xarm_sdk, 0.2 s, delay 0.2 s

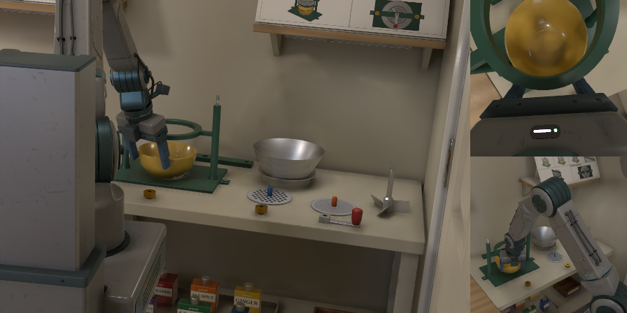R 581 -17 882, 30 -17 -94, -48 -88 0, 86. Camera -1149 -338 1468, 95 7 -31, 9 -99 6
arm.set_servo_cartesian([580.9, -17.3, 881.9, 179.8, -19.9, -28.7])
arm.set_gripper_position(664)

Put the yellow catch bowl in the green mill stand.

arm.set_servo_cartesian([586.2, -20.6, 882.0, 179.8, -20.0, -28.7])
